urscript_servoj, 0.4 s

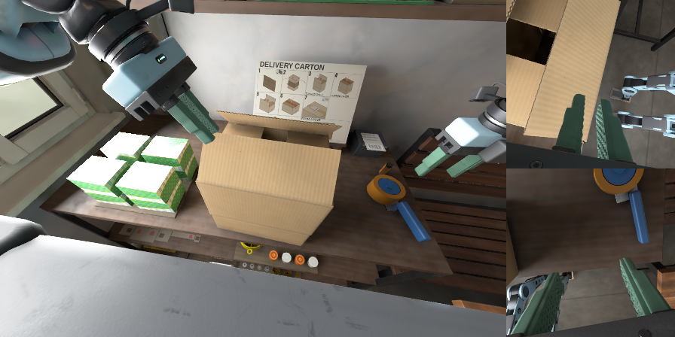R joints 129 66 -97 108 99 -96 36, 456 -361 293, 3 0 -100, 10 -99 1, 60. L joints 123 52 -70 121 121 -79 -15, 372 119 408, 0 -53 -85, -100 1 0, 14. Torso joints 453. Base. Head 9 50. Camera 161 12 583, 63 10 -77, 15 -99 0
servoj([2.2485, 1.1466, -1.6861, 1.8815, 1.7217, -1.6747, 0.6328]) # right
rq_move(115) # right
servoj([2.1429, 0.9011, -1.2292, 2.1071, 2.1096, -1.3854, -0.2678]) # left
rq_move(223) # left
set_torso([0.453])
set_base([0.000, 0.000, 0.0000])
set_head([0.1510, 0.8801])

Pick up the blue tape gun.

servoj([2.0433, 1.1991, -1.7382, 1.7228, 1.5896, -1.4903, 0.3733]) # right
set_base([0.000, 0.000, 0.0001])
